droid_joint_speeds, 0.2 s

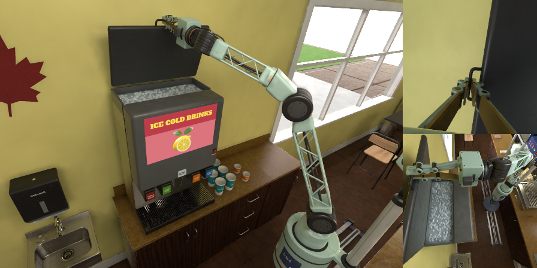R joints 54 23 49 -75 33 -22, 483 -917 2190, 8 -99 13, 1 -13 -99, 9. Torso joints 343. Base. Camera 1047 259 2335, -49 -68 -54, -84 54 7

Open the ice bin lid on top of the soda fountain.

[0.00, 0.00, 0.00, 0.00, 0.00, 0.00, 1.00, 0.000, 0.000, 0.000, 0.00]
